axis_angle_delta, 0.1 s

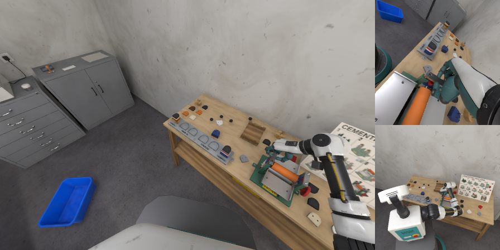R 441 -355 144, -2 1 -100, 50 87 0, 6, tips 18 32 106, 18 61 108, 6 45 63, -10 43 56, -22 42 51. Base. Camera 70 9 727, 65 13 -75, 19 -98 0

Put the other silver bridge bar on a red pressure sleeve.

position: -0.1 0.0 -0.5; rotation: -0.71 -0.64 -0.29 0.1; gripper: 0.0; thumb: 0.0 1.0 -0.5; index: 0.2 -1.2 -0.7; middle: 0.0 0.0 0.0; ring: 0.0 0.0 0.0; little: 0.1 -0.1 0.0
base: 0.0 0.0 0.0
